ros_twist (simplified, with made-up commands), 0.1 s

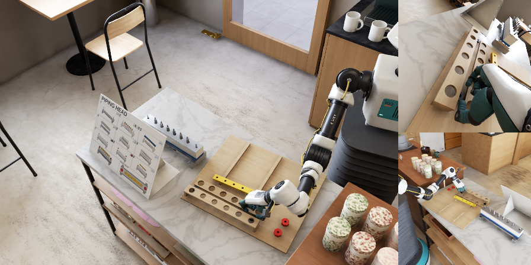R 578 -393 831, 11 -2 -99, -20 -98 0, 20, tips 16 23 107, 17 71 108, 7 44 74, -10 40 66, -21 39 60. Base. Camera 1364 -185 2160, -61 -32 -73, -41 91 -6

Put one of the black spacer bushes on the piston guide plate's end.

twist: {linear: {x: 0.006, y: -0.002, z: -0.085}, angular: {x: 0.02, y: -0.06, z: 0.04}}
gripper: {position: 0.020}
thumb: {thumb_x: 0.000, thumb_y: 0.000, thumb_z: 0.000}
index: {index_x: 0.000, index_y: 0.000, index_z: 0.000}
middle: {middle_x: 0.000, middle_y: 0.000, middle_z: 0.000}
ring: {ring_x: 0.000, ring_y: 0.000, ring_z: 0.000}
little: {little_x: 0.000, little_y: 0.000, little_z: 0.000}
cmd_vel: {linear: {x: 0.000, y: 0.000}, angular: {z: 0.00}}
